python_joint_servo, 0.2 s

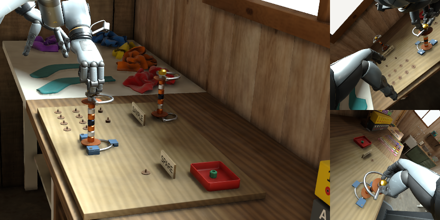R joints 125 14 -108 81 122 -98 162, 519 52 192, -1 0 -100, 5 -100 0, 18, tips 17 30 123, 25 64 125, 6 64 124, -13 42 57. L joints 14 39 16 144 52 -115 23, 441 301 240, -1 0 -100, -99 16 1, 96, tips 17 13 122, 29 -106 123, 6 -107 125, -18 -107 121. Torso joints 671. Base. Camera 116 -1359 630, 39 87 -32, 92 -39 7
right.servo_j([2.184, 0.245, -1.880, 1.410, 2.127, -1.716, 2.821])
right.gripper.move(0.018)
right.move_thumb(0.017, 0.030, 0.123)
right.move_index(0.025, 0.064, 0.125)
right.move_middle(0.006, 0.064, 0.124)
right.move_ring(-0.013, 0.042, 0.057)
left.servo_j([0.245, 0.683, 0.281, 2.507, 0.903, -2.010, 0.399])
left.gripper.move(0.096)
left.move_thumb(0.017, 0.013, 0.122)
left.move_index(0.029, -0.106, 0.123)
left.move_middle(0.006, -0.107, 0.125)
left.move_ring(-0.018, -0.107, 0.121)
torso.move(0.671)
base.move(0.000, 0.000, 0.000)

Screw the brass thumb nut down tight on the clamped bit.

right.servo_j([2.195, 0.269, -1.877, 1.471, 2.074, -1.681, 2.761])
right.gripper.move(0.019)
right.move_thumb(0.017, 0.029, 0.123)
right.move_index(0.025, 0.065, 0.125)
right.move_middle(0.006, 0.065, 0.124)
right.move_ring(-0.013, 0.041, 0.058)
